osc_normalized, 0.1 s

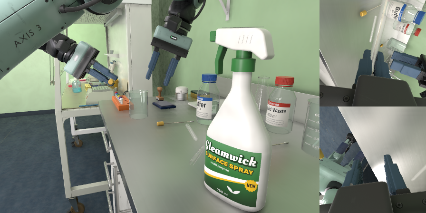R 450 -280 166, -17 31 -93, 46 -81 -36, 39. L 436 -139 155, 36 -74 -56, 31 -47 82, 9. Camera -85 -548 240, 87 43 -25, 44 -90 -1

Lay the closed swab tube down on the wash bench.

[0.021, -0.064, -0.097, -0.064, -0.032, 0.005, 0.11, -0.011, -0.033, -0.084, 0.119, 0.086, 0.027, 1.00]
